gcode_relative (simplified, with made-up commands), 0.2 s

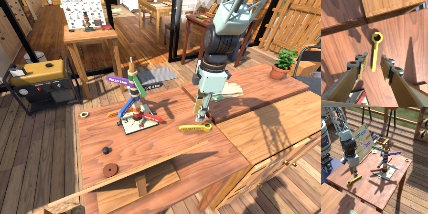R 739 -243 109, 0 1 -100, -93 38 1, 40. Base. Camera 350 144 617, 66 -32 -68, -41 -91 3

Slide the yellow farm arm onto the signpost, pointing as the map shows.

G91 G1 X-7.0 Y-10.0 Z-25.4 A0.2 B0.2 C1.1 S39.8
